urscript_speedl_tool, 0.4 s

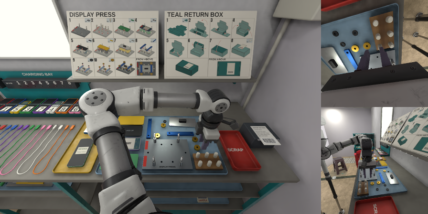R 184 470 344, -1 100 -1, 0 -1 -100, 29. Base. Head 0 38. Camera 562, 0 62 79, 100 0 0

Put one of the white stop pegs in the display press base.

speedl(in_tool([-0.030, 0.037, 0.099, 0.00, 0.00, 0.00]), a=5)
rq_move(187)
set_base([0.000, 0.000, 0.000])
set_head([0.00, 0.00])
